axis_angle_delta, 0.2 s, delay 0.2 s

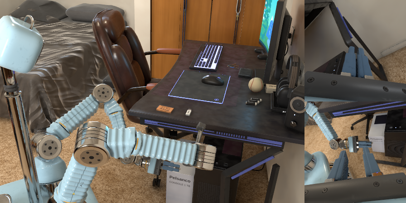R 476 -250 776, 22 83 -51, 91 -36 -20, 34. L 560 -92 545, 76 -64 -8, -48 -47 -74, 7. Camera -54 -1049 1473, 40 79 -47, 89 -45 0

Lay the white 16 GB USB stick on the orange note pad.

right position: 2.3 4.0 -2.4; rotation: -0.77 0.09 -0.63 18.7
left position: -4.1 -3.5 4.9; rotation: 0.71 -0.70 0.03 18.6; gripper: 0.0
